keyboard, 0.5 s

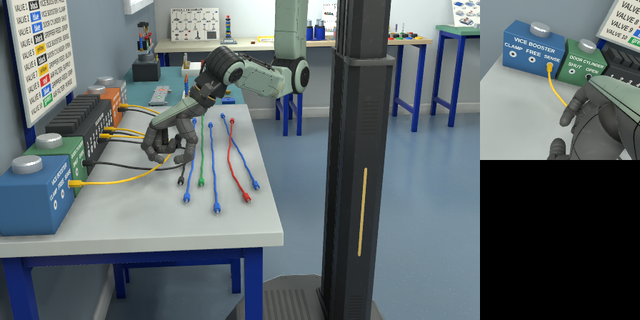R -170 423 1117, -4 97 -24, -97 2 25, 11, tips 22 35 128, 23 78 130, 8 52 89, -14 48 80. Base. Camera 1357, 0 35 94, 100 1 0

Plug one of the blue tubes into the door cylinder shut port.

> d32 f31 w4 k1 q15 j1
